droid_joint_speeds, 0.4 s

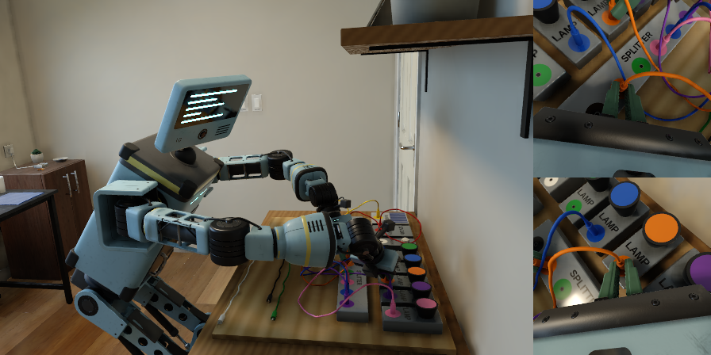R joints 122 29 -90 46 121 -59 -53, 762 -208 66, 34 57 -75, 87 -50 1, 11. L joints 128 10 -100 73 93 -40 5, 656 -96 66, 35 -58 -74, -86 -51 -1, 11. Torso joints 288. Base. Camera 663 -1324 631, -18 95 -25, 98 17 -6

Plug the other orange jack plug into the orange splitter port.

[-0.01, 0.00, 0.01, 0.00, 0.00, 0.01, 0.00, 0.76, -0.01, 0.00, 0.01, -0.01, 0.01, 0.01, -0.02, 0.76, 0.000, 0.000, 0.000, 0.000]
